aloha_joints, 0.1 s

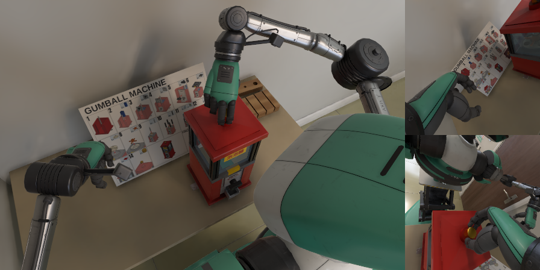R joints 113 29 -80 86 139 -97 -72, 412 -26 356, -1 0 -100, -76 65 1, 25, tips 14 26 124, 24 66 125, 6 66 125, -10 41 66, -22 39 59. L joints 112 92 -78 125 97 -73 10, 430 299 314, 1 0 -100, -90 43 -1, 39, tips 14 -20 124, 24 -74 126, 7 -74 126, -10 -40 66, -21 -39 59. Torso joints 207. Base. Camera 58 255 925, 48 -29 -83, -50 -86 1
[1.961, 1.604, -1.369, 2.190, 1.702, -1.273, 0.175, 0.40, 0.014, -0.020, 0.124, 0.024, -0.074, 0.126, 0.007, -0.074, 0.126, -0.010, -0.040, 0.066, -0.021, -0.039, 0.059, 1.979, 0.510, -1.403, 1.503, 2.418, -1.700, -1.253, 0.26, 0.014, 0.026, 0.124, 0.024, 0.066, 0.125, 0.006, 0.066, 0.125, -0.010, 0.041, 0.066, -0.022, 0.039, 0.059, 0.207, 0.000, 0.000, 0.000]

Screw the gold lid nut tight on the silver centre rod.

[1.964, 1.604, -1.366, 2.191, 1.703, -1.277, 0.177, 0.40, 0.014, -0.020, 0.124, 0.024, -0.074, 0.126, 0.007, -0.074, 0.126, -0.010, -0.040, 0.066, -0.021, -0.039, 0.059, 2.008, 0.636, -1.419, 1.654, 2.368, -1.492, -0.971, 0.21, 0.016, 0.033, 0.122, 0.024, 0.066, 0.125, 0.006, 0.063, 0.124, -0.010, 0.041, 0.065, -0.021, 0.039, 0.059, 0.206, 0.000, 0.000, 0.000]
